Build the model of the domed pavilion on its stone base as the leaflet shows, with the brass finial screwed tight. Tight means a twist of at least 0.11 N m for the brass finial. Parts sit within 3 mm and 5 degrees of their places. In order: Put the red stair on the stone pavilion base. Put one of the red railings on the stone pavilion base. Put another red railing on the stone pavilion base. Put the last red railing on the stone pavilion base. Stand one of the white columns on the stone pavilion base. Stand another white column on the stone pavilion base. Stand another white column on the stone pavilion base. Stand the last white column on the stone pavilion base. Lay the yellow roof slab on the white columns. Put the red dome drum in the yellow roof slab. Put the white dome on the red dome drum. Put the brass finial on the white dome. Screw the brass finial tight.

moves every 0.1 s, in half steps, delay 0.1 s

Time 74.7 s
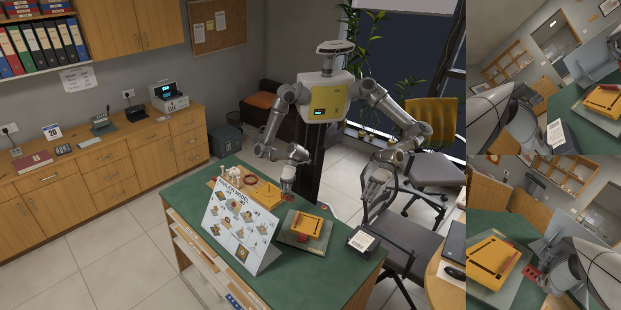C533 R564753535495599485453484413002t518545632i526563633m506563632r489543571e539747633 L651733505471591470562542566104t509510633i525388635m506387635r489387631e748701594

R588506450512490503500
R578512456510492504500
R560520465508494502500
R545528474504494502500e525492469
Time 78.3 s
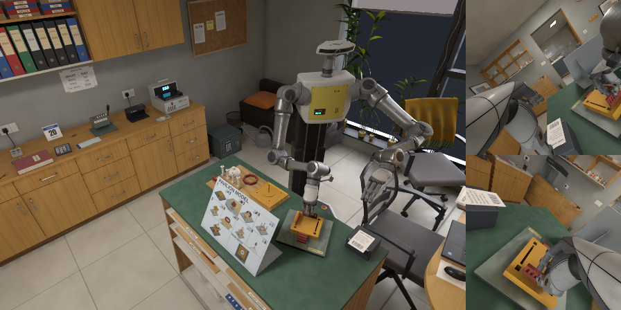C533 R589771520502600502459502409002t518545632i526563633m506563632r489543571e556746615 L651733505471591470562542566104t509510633i525388635m506387635r489387631e748701594

R496508502498500496500
R498508502
R498506502
hold
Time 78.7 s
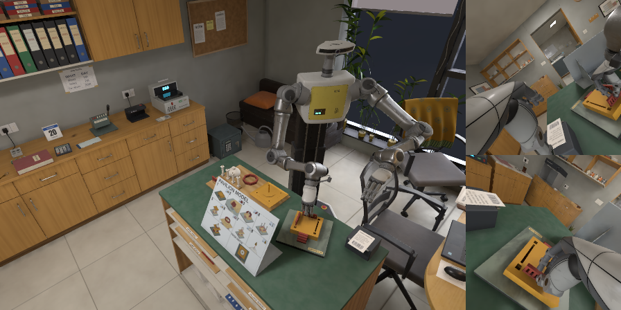C533 R589772520504600500459502409002t518545632i526563633m506563632r489543571e556747617 L651733505471591470562542566104t509510633i525388635m506387635r489387631e748701594

hold
hold
Rt502511496i499495498m500495498
Rt500499500i500499500m500499500
Ri500501500m500501500
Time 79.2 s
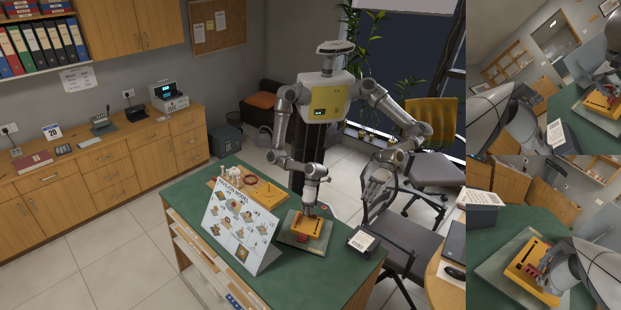C533 R589773520504600500459502409003t518545632i526564633m506563632r489543571e556747618 L651733505471591470562542566104t509510633i525388635m506387635r489387631e748701594

hold
R498498502t500500499i500501500m500501500
Ri500501500m500501500
Rt500498500i500503500m500503500
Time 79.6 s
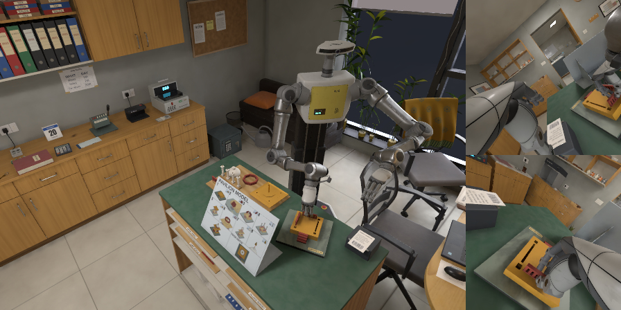C533 R589773520504600500459502409006t517542632i526565633m506565632r489543571e556747618 L651733505471591470562542566104t509510633i525388635m506387635r489387631e748701594

R500496502t500498500
R500482502
R500468502t499493501i500502501m500503502
R494454504t499492502i500503502m501503503
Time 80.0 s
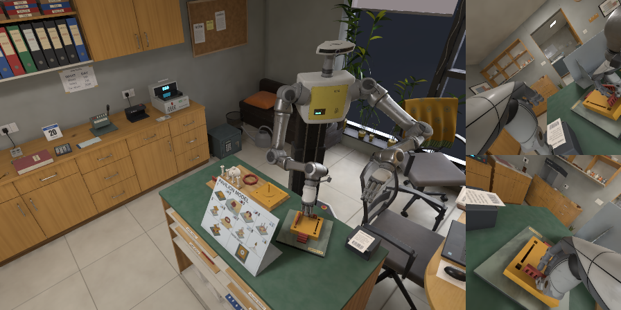C533 R589772520504600500459502409011t517540632i526568633m506567632r489543571e556747617 L651733505471591470562542566104t509510633i525388635m506387635r489387631e748701594

R488446509t499492502
R477446517498502500500i500500501e484492493
R465452528496504500500e474496505
R448462538494506502500t500499500
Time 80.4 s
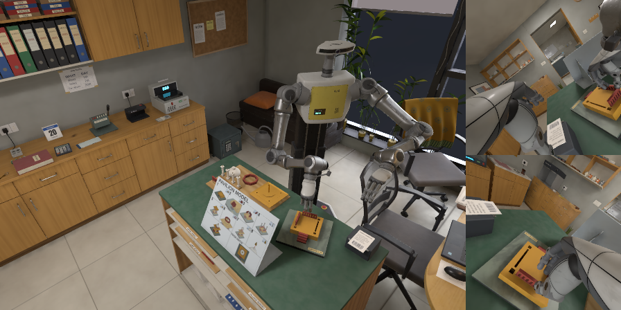C533 R587762521505600499458501409022t516532634i526571635m507570635r489543571e554746616 L651733505471591470562542566104t509510633i525388635m506387635r489387631e748701594

R434472547490506502500t500499500
R423478556488508505500i500501500
R415482562486510505500
R411488566488510505500
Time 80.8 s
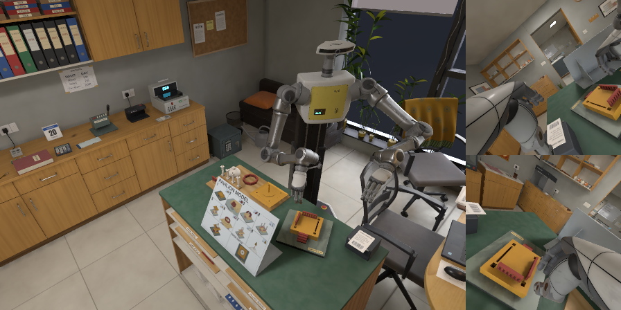C533 R574755530503600492454494411023t515531634i526570635m507570635r489543571e546747625 L651733505471591470562542566104t509510633i525388635m506387635r489387631e748701594

R409492566488510505500e442496583
R409492564492510506500
R409492564494510506500
R409494564498510506500
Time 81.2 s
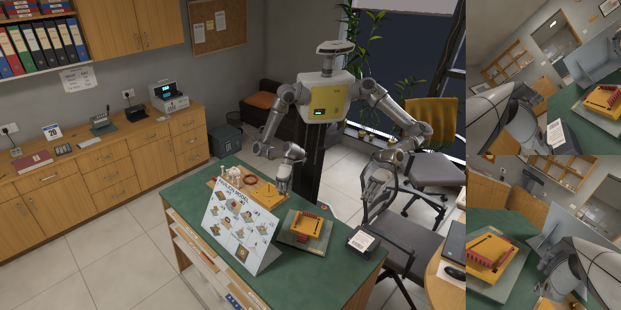C533 R556753543499599484449485416024t515531634i526571635m507570635r489543571e534747643 L651733505471591470562542566104t509510633i525388635m506387635r489387631e748701594

R409496564502508504500
R409496562504510504500e451474570
R409496562504510502500
R409498562506510502500
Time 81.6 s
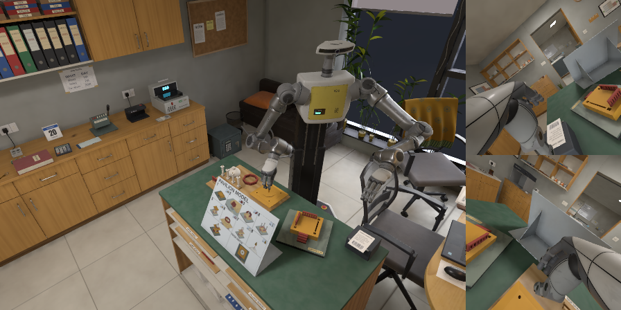C533 R537752556495599484444484419024t515531634i526571635m507570635r489543571e525743660 L651733505471591470562542566104t509510633i525388635m506387635r489387631e748701594

R407498564506510504500
R409500564504510504500
R409500564502510502500e474462577
R409500564502510502500
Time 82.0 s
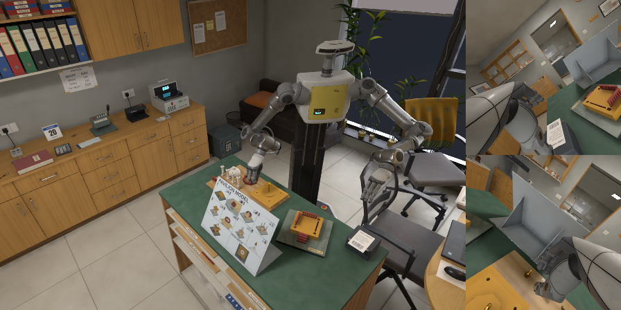C533 R517752569493599488438486422024t515531634i526571635m507570635r489543571e518737676 L651733505471591470562542566104t509510633i525388635m506387635r489387631e748701594

R409500564502510502500
R409504564504510502500
R409504564504510500500
R409504562506510498500
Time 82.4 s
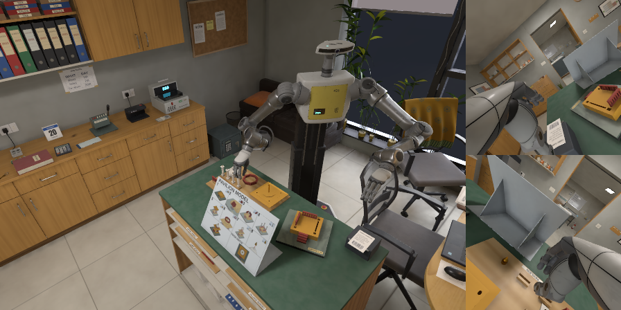C533 R498753582492599491433488426024t515531634i526571635m507570635r489543571e514729691 L651733505471591470562542566104t509510633i525388635m506387635r489387631e748701594

R409506562506508498500e482454549
R409510562506508496500
R411512562506510496500
R419516558504510494500
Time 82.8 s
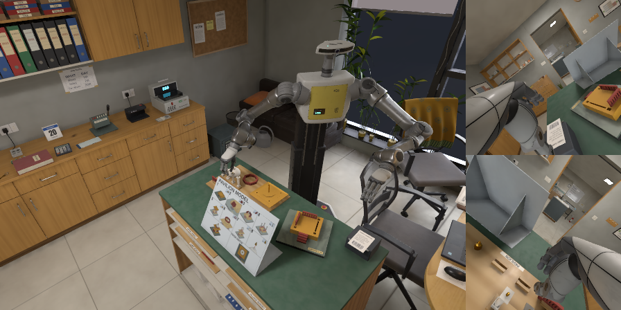C533 R479755595495600495429493430024t515531634i526571635m507570635r489543571e511719702 L651733505471591470562542566104t509510633i525388635m506387635r489387631e748701594

R428520551504508496500
R442526543504506498500
R455534532502504498500
R471544523500504500500
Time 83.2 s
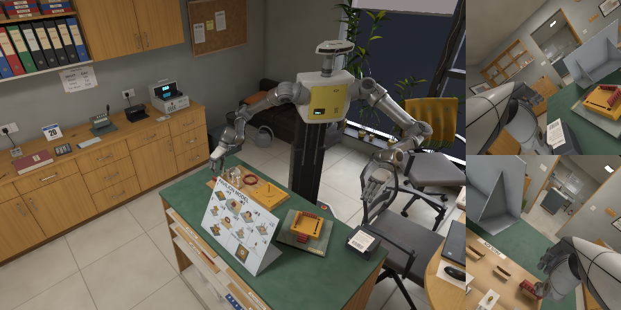C533 R464760605499600499425498434024t515531634i526571635m507570635r489543571e511714708 L651733505471591470562542566104t509510633i525388635m506387635r489387631e748701594

R485548515
R494544508
R500532504500500500500
R502516502
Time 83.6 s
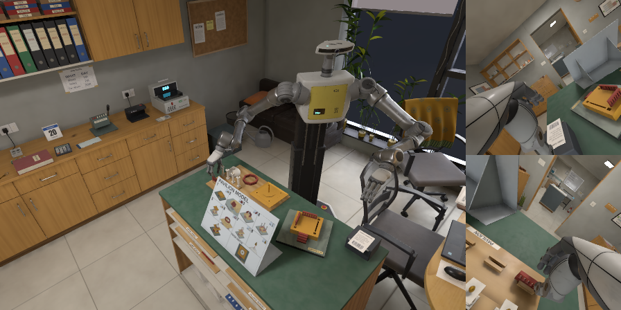C533 R460769608499600499424499435024t515531634i526571635m507570635r489543571e513717708 L651733505471591470562542566104t509510633i525388635m506387635r489387631e748701594

R502504502
hold
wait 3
R504498502
hold
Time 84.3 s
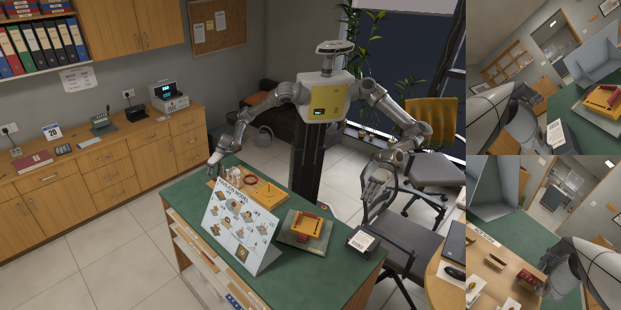C533 R460772608499600499424499435024t515531634i526571635m507570635r489543571e514718707 L651733505471591470562542566104t509510633i525388635m506387635r489387631e748701594

hold
hold
R502504502
R502514502502502500500
R502522502
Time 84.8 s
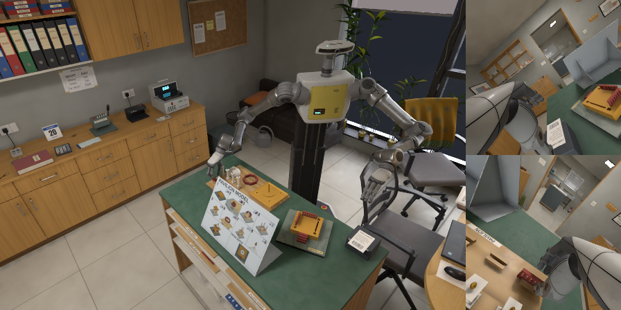C533 R460772608499600499424499435024t515531634i526571635m507570635r489543571e514719707 L651733505471591470562542566104t509510633i525388635m506387635r489387631e748701594

R502524502
R502520502
R502514502
hold
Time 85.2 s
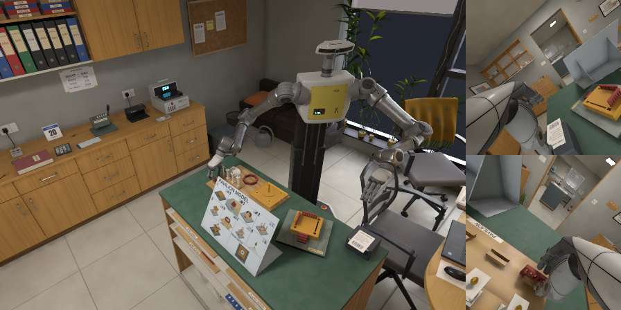C533 R460777608500600500423500436024t515531634i526571635m507570635r489543571e516721706 L651733505471591470562542566104t509510633i525388635m506387635r489387631e748701594

R502502504
hold
hold
Rt501507500i499495500m500495501
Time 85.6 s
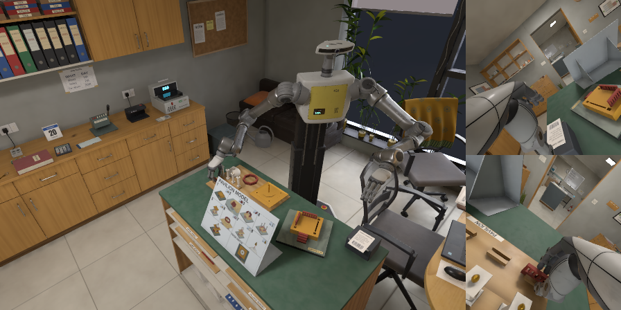C533 R460778608499600500423499436024t515531634i526571635m507570635r489543571e516722706 L651733505471591470562542566104t509510633i525388635m506387635r489387631e748701594

Rt503518497i499490497m499490496
Rt504519495i499490497m499490496
Rt504520493i499490496m499490495
Rt504521491i498490496m500490495
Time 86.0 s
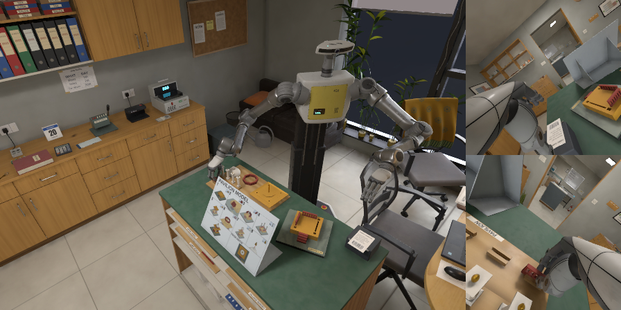C533 R460778608499600500423499436004t517543632i525563634m506563633r489543571e516722706 L651733505471591470562542566104t509510633i525388635m506387635r489387631e748701594

Rt505523489
hold
hold
hold
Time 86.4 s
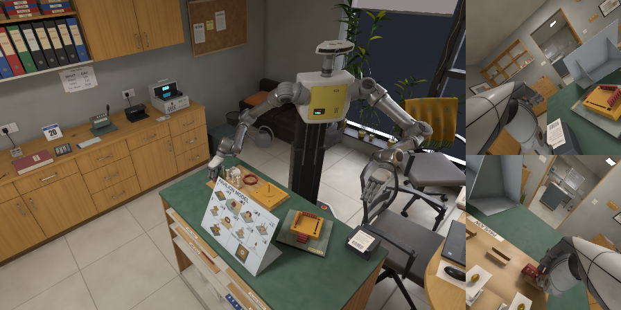C533 R460778608499600500423499436002t518545632i525564633m506563633r489543571e516722706 L651733505471591470562542566104t509510633i525388635m506387635r489387631e748701594

R502484502
R502472502e486484505
R504458500
R508448498500498500500
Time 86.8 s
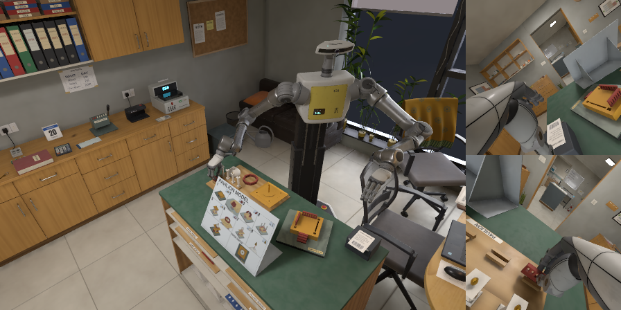C533 R460775608499600500423499436002t518545632i525564634m506563633r489543571e515720706 L651733505471591470562542566104t509510633i525388635m506387635r489387631e748701594

R516438491500494502500
R527436483498488502500
R541442472498482502500
R552452464498478504500
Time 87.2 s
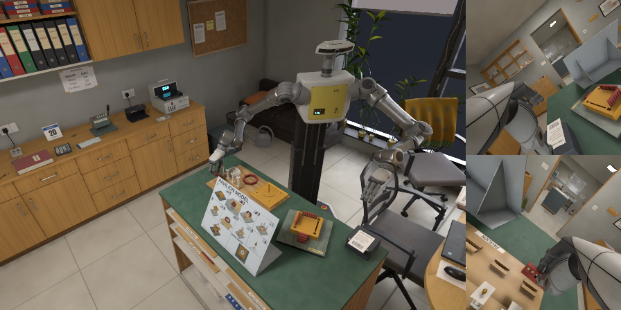C533 R464763605498600499427498431002t518546632i525564634m506563633r489543571e512715708 L651733505471591470562542566104t509510633i525388635m506387635r489387631e748701594

R568460453496472506500
R579464444494466508500
R587470438494464508500
R589474436494462508500
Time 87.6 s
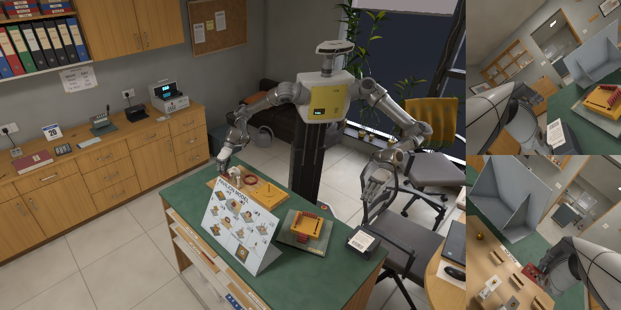C533 R478755595493600496443493418002t518546631i525564634m506563633r489543571e508713706 L651733505471591470562542566104t509510633i525388635m506387635r489387631e748701594

R591478436494460508500e476500463
R591482436494460506500e474498457
R591484434494460504500e472500447
R593484432494460504500e471500437
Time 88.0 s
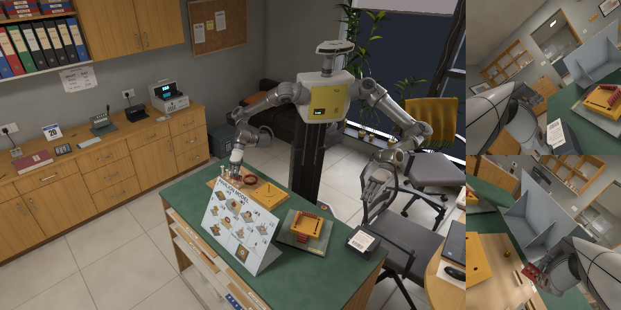C533 R496752581489599490468487406002t518546631i525564634m506563633r489543571e504714699 L651733505471591470562542566104t509510633i525388635m506387635r489387631e748701594

R591486434496460502500e471500431
R593486432498460502500e468498423
R593488432498460502500
R593488432496460502500
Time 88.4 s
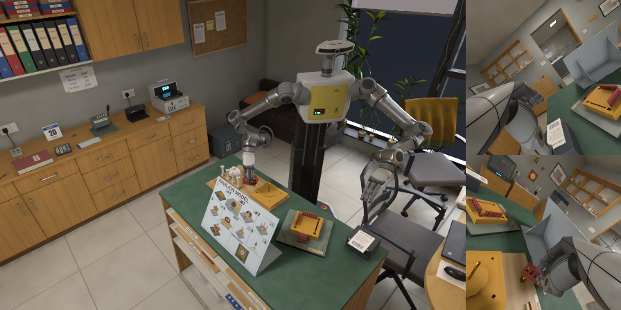C533 R514749566490598486496485401002t518546631i525565634m506563633r489543571e498714685 L651733505471591470562542566104t509510633i525388635m506387635r489387631e748701594

R591490434496460502500
R591492434494460502500
R593492432494460502500
R593494432492460502500
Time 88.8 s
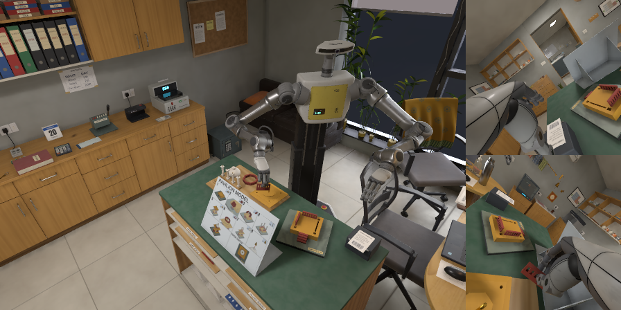C533 R533748551492598480524483404002t518546631i525565634m506563633r489543571e494714667 L651733505471591470562542566104t509510633i525388635m506387635r489387631e748701594

R591494432492460502500
R593494432494460502500
R593496432496460502500
R591498432498460502500
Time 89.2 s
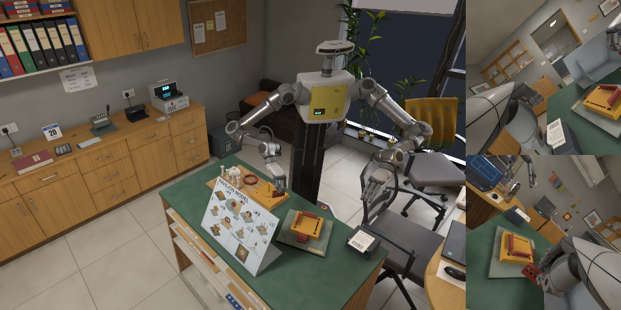C533 R551747537495597475550481415002t518546631i525565634m506563633r489543571e494714647 L651733505471591470562542566104t509510633i525388635m506387635r489387631e748701594

R589498432504460502500
R589498432508462502500
R587498432512462501500
R585502434514464499500e550478378
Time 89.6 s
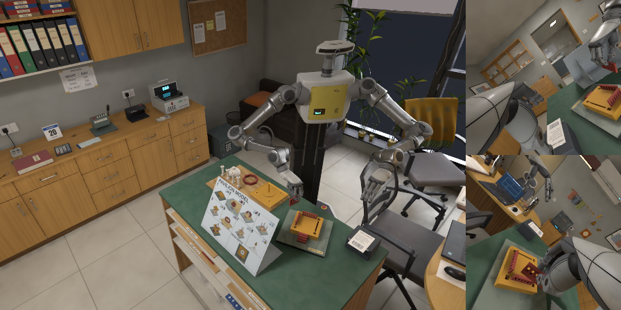C533 R569748523499598478571485431002t518546631i525565634m506563633r489543571e498710623 L651733505471591470562542566104t509510633i525388635m506387635r489387631e748701594

R583504436514464499500e561480383
R579508440514466499500e569482391
R570510447512470499500
R558518457508476500500
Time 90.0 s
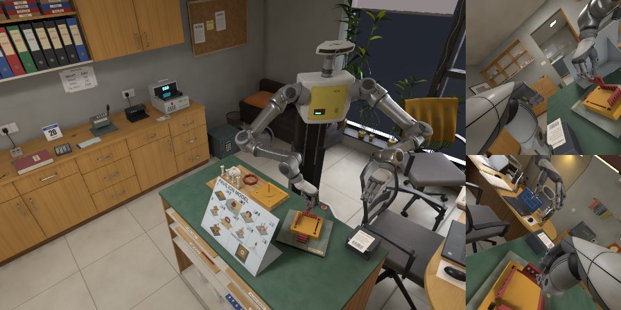C533 R585750510503599489586492450002t518546631i525565634m506563633r489543571e509706600 L651733505471591470562542566104t509510633i525388635m506387635r489387631e748701594

R543530470504482500500
R531542479502486500500
R518552489
R508556496
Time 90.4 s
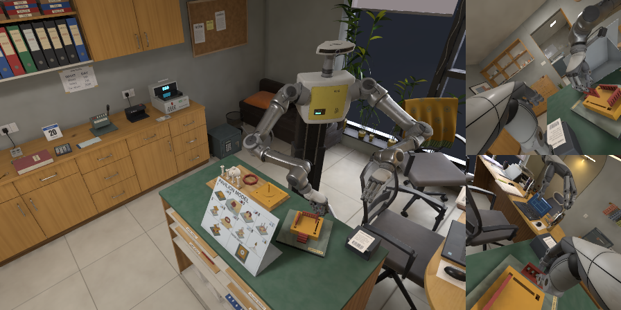C533 R594758503504600493592494461002t518546631i525565634m506563633r489543571e520706589 L651733505471591470562542566104t509510633i525388635m506387635r489387631e748701594

R502550502500500500500
R502534504
R500516504
hold
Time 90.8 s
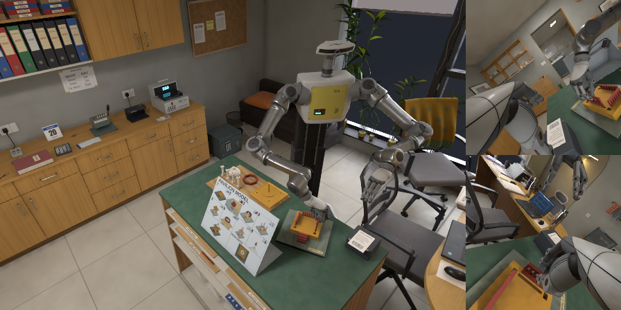C533 R594767503504600494592494462002t518546631i525565634m506563633r489543571e524710589 L651733505471591470562542566104t509510633i525388635m506387635r489387631e748701594

R500498502
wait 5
R500500502
R498502502
R498504502502498500500
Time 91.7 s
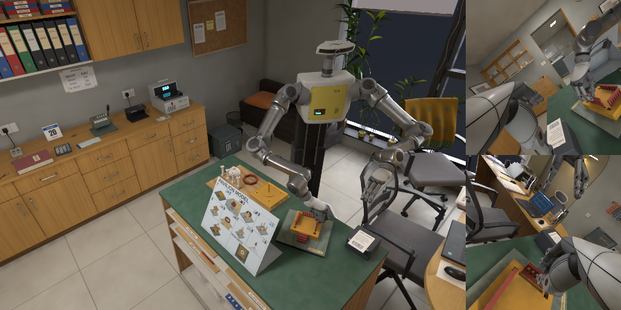C533 R594768503504600493592494462002t518546631i525565634m506563633r489543571e524710589 L651733505471591470562542566104t509510633i525388635m506387635r489387631e748701594

R498504502
R500504502
R500504502
R500502502
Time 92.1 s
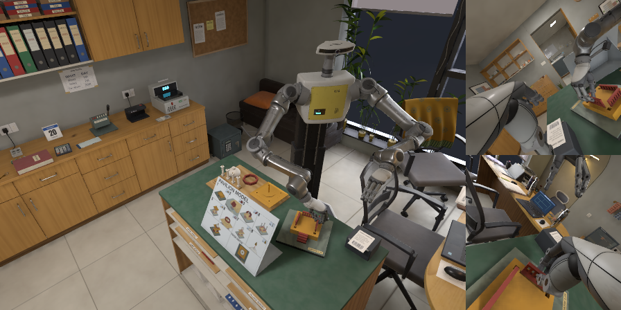C533 R594769503504600494592494462002t518546631i525565634m506563633r489543571e524710589 L651733505471591470562542566104t509510633i525388635m506387635r489387631e748701594

R500502504
hold
R502500506502500500500
R500502504
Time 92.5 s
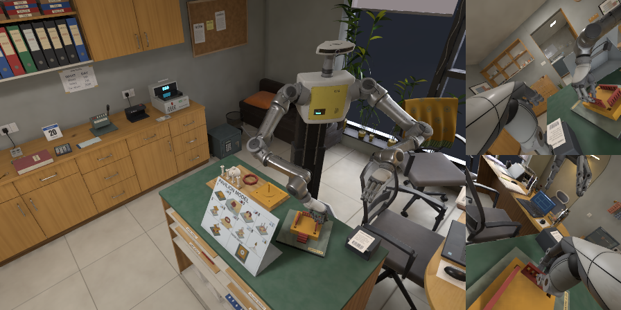C533 R594770503504600495592494462002t518546631i525565634m506563633r489543571e525711589 L651733505471591470562542566104t509510633i525388635m506387635r489387631e748701594

R500504502504500500500
R500506500506500498500
R500504498506500498500
R498506498504500498500
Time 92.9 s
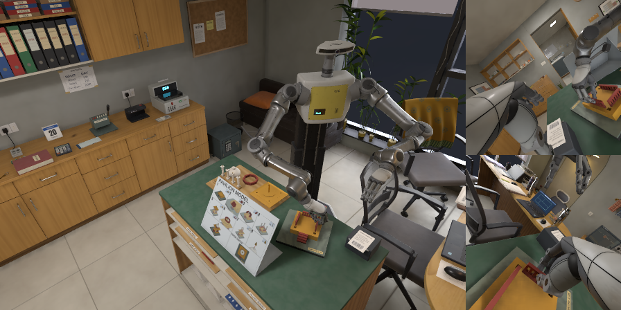C533 R594771503505600498592495462002t518546631i525565634m506563633r489543571e526711588 L651733505471591470562542566104t509510633i525388635m506387635r489387631e748701594

R500506500502500498500
R500506502
R500504504
R500502502
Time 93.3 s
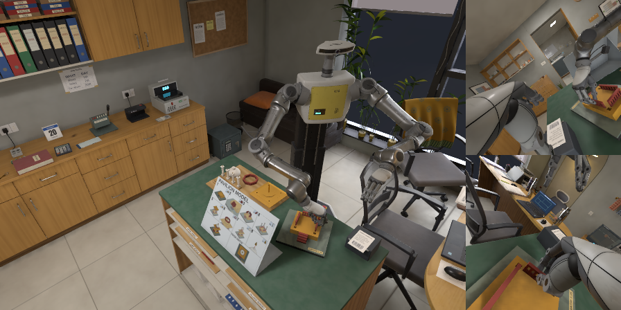C533 R594773503506600500592494462002t518546631i525565634m506563633r489543571e527711587 L651733505471591470562542566104t509510633i525388635m506387635r489387631e748701594

hold
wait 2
Rt502511496i499494498m500495498
Rt500499500i500499500m500499500
Ri500501500m500501500
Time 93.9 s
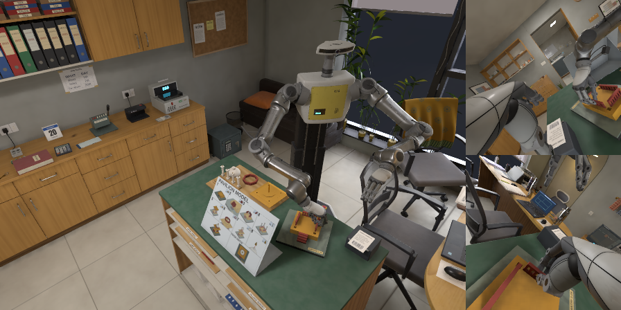C533 R594773503506600499592494462002t518546632i525565634m506564633r489543571e527711587 L651733505471591470562542566104t509510633i525388635m506387635r489387631e748701594

hold
Rt500500499i500501500m500501500
Ri500501500m500501500
Rt499495500i500505500m500505500
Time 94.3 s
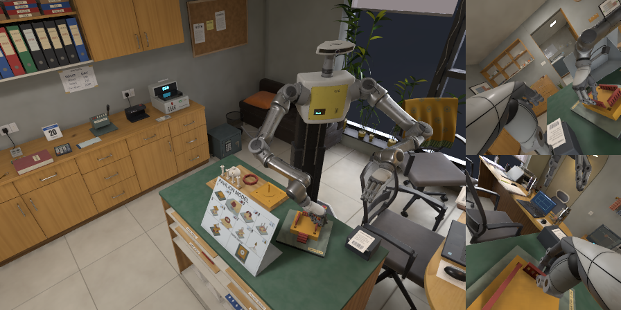C533 R594773502506600499592494462006t518543632i525566634m506565633r489543571e527711587 L651733505471591470562542566104t509510633i525388635m506387635r489387631e748701594

Rt497484502i500511501m500511501
Rt497481502i500513501m500513501
Rm500509502
Rt499493501i501504500
